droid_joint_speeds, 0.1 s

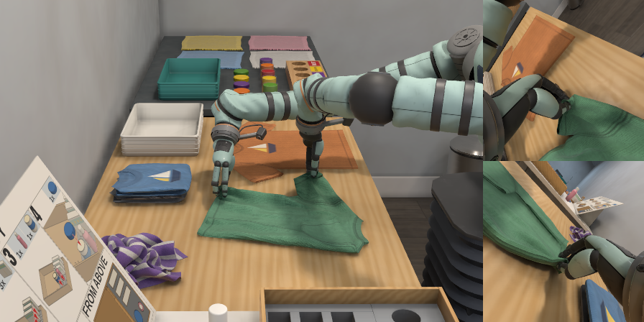R joints 68 28 -30 47 117 -82 -45, 654 -102 28, 5 23 -97, 20 95 24, 0, tips 13 40 101, 19 46 104, 3 46 104. L joints 106 10 -91 70 122 -67 4, 447 -151 50, 1 34 -94, 3 94 34, 0, tips 12 -38 102, 17 -48 105, 4 -47 103. Torso joints 191. Base. Camera 610 1195 662, 0 -92 -40, -100 0 0

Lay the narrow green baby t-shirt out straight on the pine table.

[-0.07, 0.01, 0.09, -0.03, 0.09, 0.00, -0.14, 1.00, 0.000, 0.000, 0.000, 0.000, 0.000, 0.000, 0.000, 0.000, 0.000, -0.04, -0.23, -0.02, -0.29, 0.01, -0.04, 0.01, 1.00, 0.000, 0.000, 0.000, 0.000, 0.000, 0.000, 0.000, 0.000, 0.000, 0.000, 0.000, 0.000, 0.00]
